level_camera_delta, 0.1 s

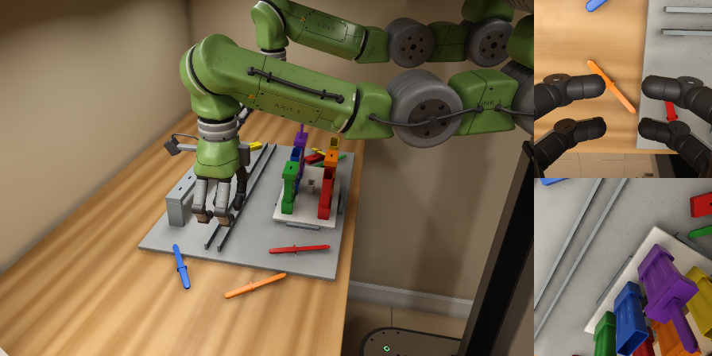R 17 394 977, 3 100 2, 94 -3 35, 126, tips 18 -101 127, 18 102 129, -18 103 128, -18 -102 129. L -76 411 602, 0 100 0, 24 0 97, 24, tips 18 20 131, 18 -20 130, -18 -20 130, -18 20 131. Base. Camera 549, 0 49 87, 100 0 0

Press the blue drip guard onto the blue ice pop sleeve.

R490501461498458500500t500500500i500500500m500499500r500501500 L500500500500500500501t500500500i500499500m500499500r500501499 B500500500
